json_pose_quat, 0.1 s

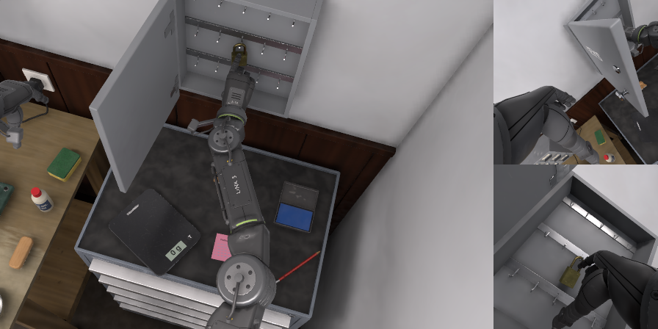R 842 -82 426, 79 15 -60, 61 -3 79, 61, tips 13 -11 103, 13 89 104, 5 37 63, -8 34 55, -18 33 50. L 525 220 575, 0 0 -100, -100 0 0, 81, tips 13 10 103, 18 -89 104, 3 -89 105, -11 -90 102, -24 -88 86. Camera 170 -210 1351, 45 4 -89, 26 -96 9
{"right": {"position": [0.842, -0.082, 0.426], "rotation": [0.262, 0.618, 0.646, 0.364], "gripper": 0.061, "thumb": [0.013, -0.011, 0.103], "index": [0.013, 0.089, 0.104], "middle": [0.005, 0.037, 0.063], "ring": [-0.008, 0.034, 0.055], "little": [-0.018, 0.033, 0.050]}, "left": {"position": [0.525, 0.220, 0.575], "rotation": [0.001, 0.707, -0.707, 0.000], "gripper": 0.081, "thumb": [0.013, 0.010, 0.103], "index": [0.018, -0.089, 0.104], "middle": [0.003, -0.089, 0.105], "ring": [-0.011, -0.090, 0.102], "little": [-0.024, -0.088, 0.086]}}

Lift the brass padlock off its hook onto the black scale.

{"right": {"position": [0.842, -0.082, 0.425], "thumb": [0.013, -0.010, 0.103], "middle": [0.005, 0.037, 0.062], "little": [-0.018, 0.033, 0.051]}, "left": {"rotation": [0.000, 0.707, -0.707, 0.000]}}
